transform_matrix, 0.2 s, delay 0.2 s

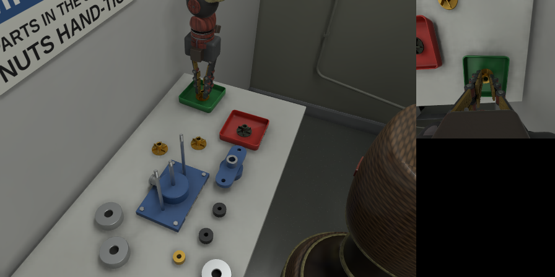R 700 45 39, 1 0 -100, 98 18 1, 18. Camera 229 692 670, 39 -56 -73, -82 -57 0
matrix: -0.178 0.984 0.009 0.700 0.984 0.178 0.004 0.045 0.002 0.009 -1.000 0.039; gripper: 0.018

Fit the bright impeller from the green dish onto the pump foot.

matrix: -0.179 0.984 0.009 0.700 0.984 0.178 0.004 0.045 0.002 0.009 -1.000 0.042; gripper: 0.011
